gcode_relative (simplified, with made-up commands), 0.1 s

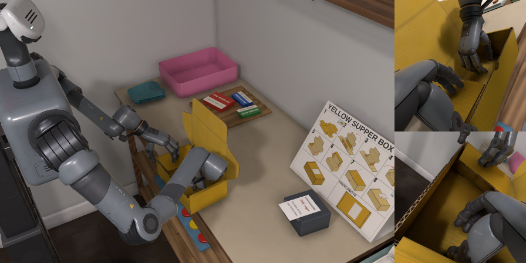R 488 -85 20, 0 -2 -100, 3 100 -2, 34, tips 17 22 123, 26 72 125, 6 73 125, -15 73 121. L 419 71 93, 7 -15 -99, -81 56 -14, 69, tips 17 -4 124, 27 -88 125, 6 -91 125, -16 -89 121. Base. Camera 39 -1065 1123, 34 72 -61, 88 -46 -6

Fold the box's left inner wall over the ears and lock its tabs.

T1 G91 G1 X0.0 Y0.0 Z0.0 A0.0 B0.0 C0.0 S38.0
T2 G91 G1 X1.5 Y2.8 Z-0.3 A0.8 B0.4 C-3.5 S66.8
